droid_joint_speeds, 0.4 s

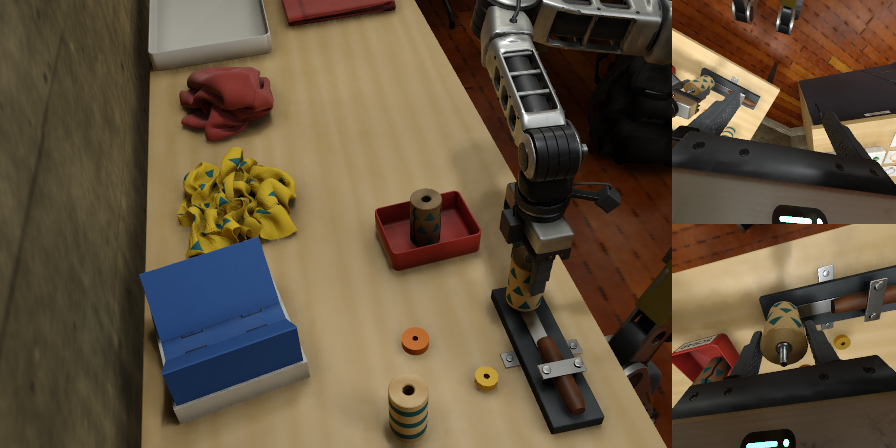R joints 102 35 -102 104 -82 83 -96, 429 -118 97, 1 0 -100, 29 96 0, 54. L joints 152 40 -109 107 -40 99 -116, 306 153 352, 0 0 -100, 0 100 0, 110. Torso joints 356. Base. Camera 917 348 846, -28 -65 -71, -88 46 -7

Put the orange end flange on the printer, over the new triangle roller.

[0.02, 0.00, 0.01, -0.01, 0.02, 0.03, 0.00, 0.38, 0.00, 0.00, 0.00, 0.00, 0.00, 0.00, 0.00, 0.00, 0.000, 0.000, 0.000, 0.000]
